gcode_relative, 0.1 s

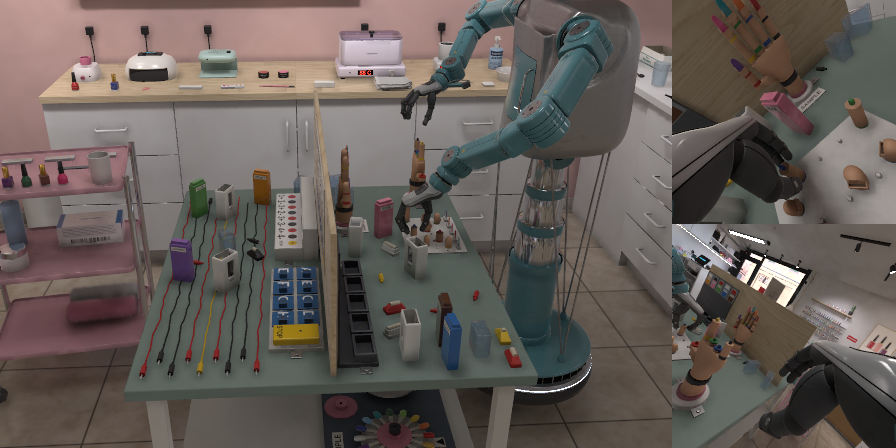R 385 -196 207, 28 36 -89, 84 36 41, 58, tips 15 10 124, 21 83 125, 4 83 125. L 456 269 49, -1 0 -100, -100 0 1, 27, tips 15 -26 124, 21 -68 126, 4 -68 125. Base. Camera 765 1960 921, -5 -89 -45, -100 5 0

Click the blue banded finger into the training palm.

T1 G91 G1 X0.0 Y0.0 Z0.0 A0.0 B0.0 C0.0 S58.5
T2 G91 G1 X0.0 Y-0.3 Z-0.5 A0.0 B0.0 C0.0 S27.1
